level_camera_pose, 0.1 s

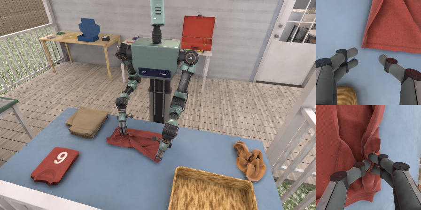R -241 919 893, 11 76 -64, -17 -62 -77, 0, tips 0 -3 145, 12 7 147, -12 9 145. L 29 897 685, -18 98 6, 40 2 92, 38, tips 0 28 146, 12 -27 147, -12 -27 147. Base. Camera 1761, 1 59 81, 100 -1 0
R440730473511576436483438423000t500500500i500500500m500500500 L507724421482598506540502592038t500500500i500500500m500500500 B500500500

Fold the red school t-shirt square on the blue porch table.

Rt500532476i500473484m500478489 L505726421481598510550500587037t500501500
